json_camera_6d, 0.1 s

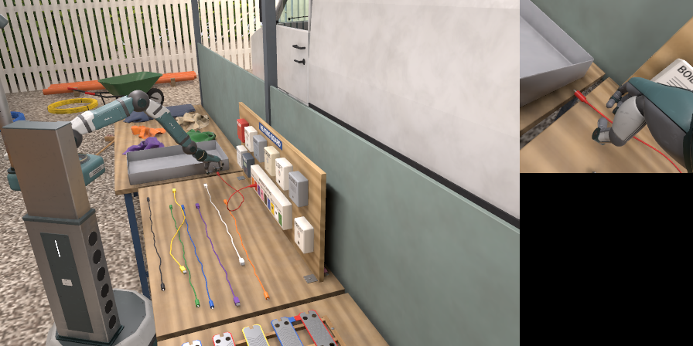R -243 -1 2313, 9 84 54, 88 -32 34, 15, tips 18 26 106, 17 68 108, 7 43 74. Base. Camera 964, -4 -91 -40
{"arm": {"position": [-0.243, -0.001, 2.313], "rotation": [-0.463, -0.445, 0.767, 0.882, -0.323, 0.345], "gripper": 0.015, "thumb": [0.018, 0.026, 0.106], "index": [0.017, 0.068, 0.108], "middle": [0.007, 0.043, 0.074]}, "base": [0.000, 0.000, 0.000]}

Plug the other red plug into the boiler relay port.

{"arm": {"position": [-0.236, -0.004, 2.323], "rotation": [-0.349, -0.566, 0.747, 0.935, -0.269, 0.232], "gripper": 0.015, "thumb": [0.018, 0.026, 0.106], "index": [0.017, 0.067, 0.108], "middle": [0.007, 0.043, 0.074]}, "base": [0.000, 0.000, 0.000]}
